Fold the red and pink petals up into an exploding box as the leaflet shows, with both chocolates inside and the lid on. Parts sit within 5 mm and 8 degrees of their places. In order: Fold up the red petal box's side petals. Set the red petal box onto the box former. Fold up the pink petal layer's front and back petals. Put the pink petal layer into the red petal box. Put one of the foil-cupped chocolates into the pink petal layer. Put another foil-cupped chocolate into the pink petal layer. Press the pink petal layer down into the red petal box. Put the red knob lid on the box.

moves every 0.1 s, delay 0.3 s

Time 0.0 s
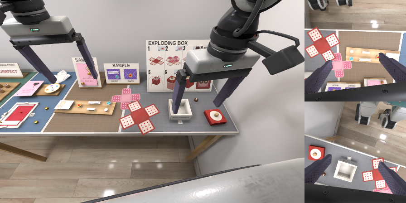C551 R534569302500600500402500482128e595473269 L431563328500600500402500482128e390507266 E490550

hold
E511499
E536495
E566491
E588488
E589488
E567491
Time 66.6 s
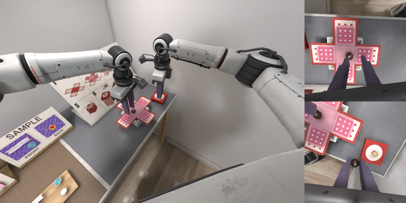C548 R505607355500600500509500600023e572542319 L466607327498600502463501407033e414527280 E484548

R475496488500460501500 L462503455499500499500
R474496487500460500500 L465504458498500499500
R472497487500461500500 L469503464
R470499486500463500500 L477502472
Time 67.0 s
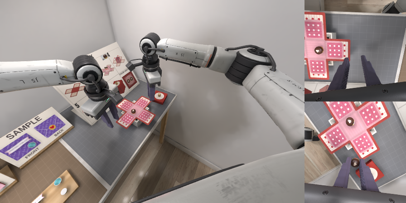C548 R495605350499600500457499590023e564541320 L452608311499600502462501407033e393524267 E484548

R470502486500467500500 L484502481
R478508490500480500500 L492501490499500500500
R487514494500493500500
R494511497 L500500500
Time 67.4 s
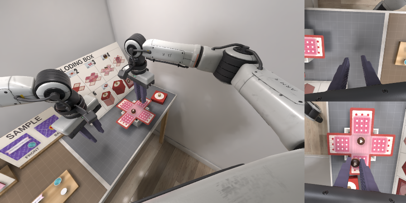C548 R481605344500600500414500551023e554540320 L442609298500600501462501407033e382525255 E484548

hold
hold
hold
R501509501500498500500
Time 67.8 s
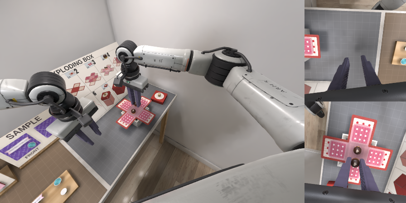C548 R479608342500600500413500548023e551542320 L441609297500600500462500407033e382525254 E484548

R500518501500497500500
R500520501
R500515500
R500509499
R500503500500500500510
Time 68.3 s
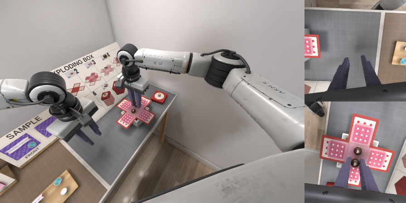C548 R479613343500600500411500546023e550545319 L441609297500600500462500407033e382525254 E484548

hold
hold
hold
hold
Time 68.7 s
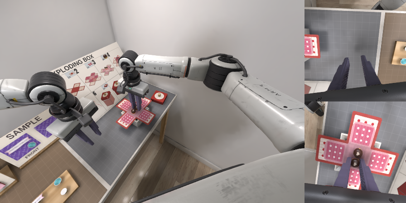C548 R479617343500600500411500546023e550546319 L441609297500600500462500407033e382525254 E484548

hold
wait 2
R500499500500505500500
R499499500500509500500
R498500497
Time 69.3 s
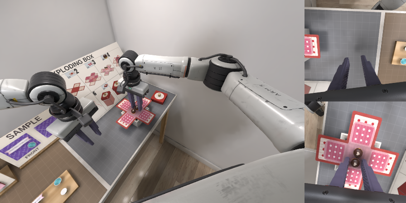C548 R479617343500600500411500546033e550546319 L441609297500600500462500407033e382525254 E484548

R497501495500502500500
R496501494
R496501494
R497503496
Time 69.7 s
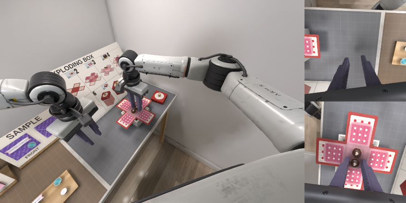C548 R478616342500600500416500554033e550546319 L441609297500600500462500407033e382525254 E484548

R499506499
R500508500
R501510501
R501512501
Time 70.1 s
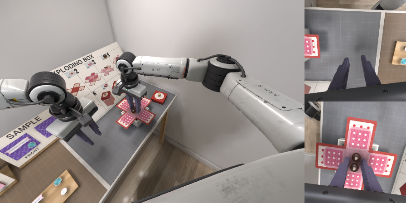C548 R477617340500600500416500554033e549547319 L441609297500600500462500407033e382525254 E484548

R501513501
R501513501
R501514501
R501517501
